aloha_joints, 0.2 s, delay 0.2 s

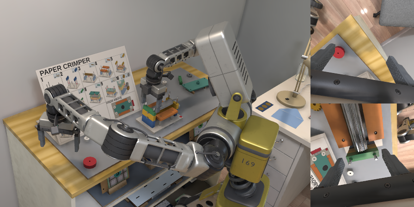R joints 116 38 -108 108 -71 82 -5, 412 -135 126, 1 0 -100, -94 34 0, 80. L joints 121 40 -123 66 -64 89 -51, 539 324 169, 0 0 -100, 94 34 0, 110. Torso joints 327. Base. Camera -96 1053 1016, 31 -77 -56, -89 -44 10
[2.107, 0.697, -2.143, 1.149, -1.120, 1.562, -0.889, 1.00, 2.032, 0.655, -1.887, 1.877, -1.235, 1.438, -0.085, 0.73, 0.327, 0.000, 0.000, 0.000]

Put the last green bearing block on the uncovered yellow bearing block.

[2.107, 0.697, -2.143, 1.150, -1.120, 1.561, -0.889, 1.00, 2.097, 0.795, -1.894, 1.872, -1.212, 1.522, -0.139, 0.75, 0.327, 0.000, 0.000, 0.000]
